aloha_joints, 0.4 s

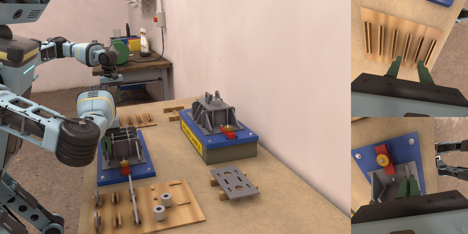R joints 85 32 -78 121 -111 99 -5, 372 -105 72, -1 -1 -100, -100 1 1, 5. L joints 126 72 -113 114 91 -79 -49, 427 382 129, 0 -1 -100, -100 -1 0, 43. Torso joints 446. Base. Camera 411 -1134 536, 20 92 -33, 97 -24 -7
[2.198, 1.250, -1.974, 1.985, 1.580, -1.383, -0.847, 0.39, 1.478, 0.567, -1.365, 2.118, -1.938, 1.730, -0.079, 0.05, 0.446, 0.000, 0.000, 0.000]

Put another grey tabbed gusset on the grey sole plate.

[2.198, 1.250, -1.974, 1.985, 1.581, -1.383, -0.847, 0.39, 1.460, 0.563, -1.379, 2.106, -1.965, 1.710, -0.084, 0.00, 0.446, 0.000, 0.000, 0.000]
